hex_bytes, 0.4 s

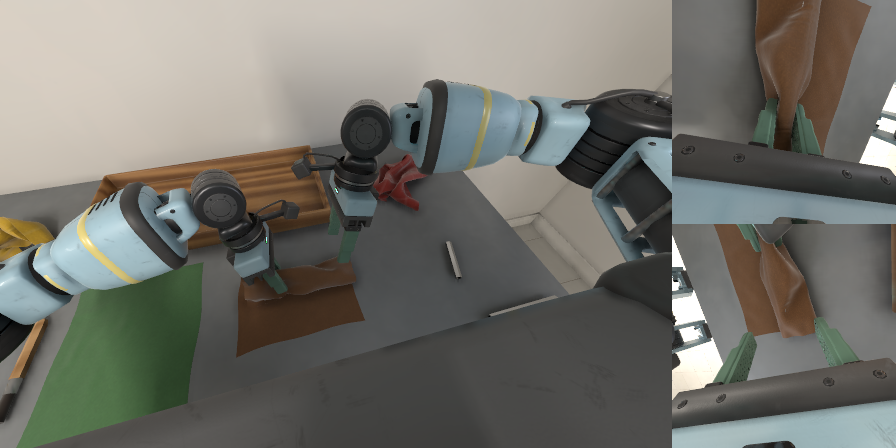R 5 392 269, -18 94 -30, -23 26 94, 70. L -110 460 220, 30 94 -19, 22 -26 -94, 18. Base. Head -14 52. Camera 498, 0 78 62, 100 0 0

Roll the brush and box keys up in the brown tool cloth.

8008008008008008005DF7F9831801A3A808897D9B800800800800800
